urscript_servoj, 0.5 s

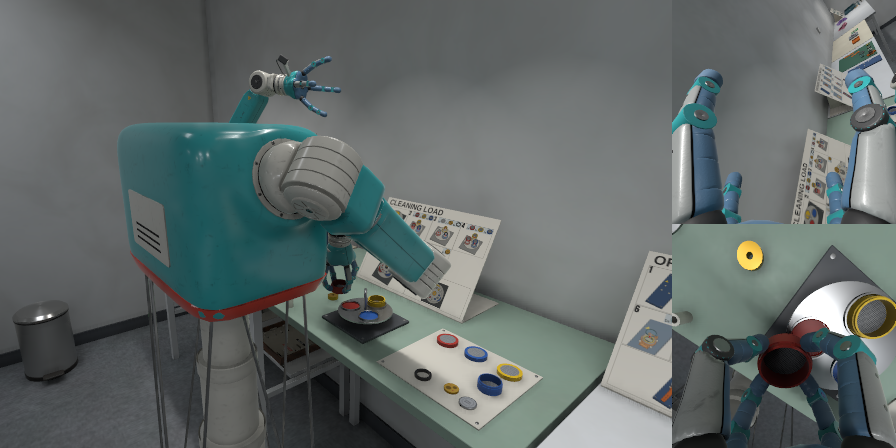R joints 50 10 -63 101 -135 97 6, 348 32 96, 11 13 -99, -19 -97 -15, 42, tips 0 -27 123, 28 0 123, 0 29 123, -28 0 123. L joints 53 57 3 113 -71 60 -94, 433 190 614, 37 -93 -7, -93 -37 5, 126, tips 0 73 123, 73 0 123, 0 -73 123, -73 0 123. Torso joints 577. Base. Camera -322 -719 532, 64 73 -26, 75 -66 0
servoj([0.8779, 0.1823, -1.0927, 1.7543, -2.3517, 1.6931, 0.1015]) # right
rq_move(170) # right
set_thumb([0.000, -0.027, 0.123]) # right
set_index([0.028, 0.000, 0.123]) # right
set_middle([0.000, 0.029, 0.123]) # right
set_ring([-0.028, 0.000, 0.123]) # right
servoj([0.9175, 0.9991, 0.0455, 1.9751, -1.2403, 1.0434, -1.6359]) # left
rq_move(0) # left
set_thumb([0.000, 0.073, 0.123]) # left
set_index([0.073, 0.000, 0.123]) # left
set_middle([0.000, -0.073, 0.123]) # left
set_ring([-0.073, 0.000, 0.123]) # left
set_torso([0.577])
set_base([0.000, 0.000, 0.0000])

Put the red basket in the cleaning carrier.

servoj([0.9147, 0.1700, -1.0648, 1.5691, -2.2426, 1.7296, 0.0276]) # right
rq_move(200) # right
set_thumb([0.000, -0.016, 0.119]) # right
set_index([0.014, 0.000, 0.118]) # right
set_middle([0.000, 0.013, 0.118]) # right
set_ring([-0.014, 0.000, 0.118]) # right
servoj([0.9194, 0.9991, 0.0456, 1.9740, -1.2394, 1.0444, -1.6354]) # left
set_base([0.000, 0.000, 0.0001])
